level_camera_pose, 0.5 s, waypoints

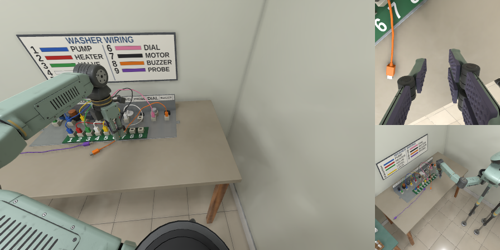R -306 423 420, -2 100 -4, 85 0 -52, 29. Base. Head -5 42. Camera 553, 0 67 74, 100 0 0
R424606355498600496585500448029 B500500500 E500500

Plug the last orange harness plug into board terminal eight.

R399616362468590471568500427029 E499500
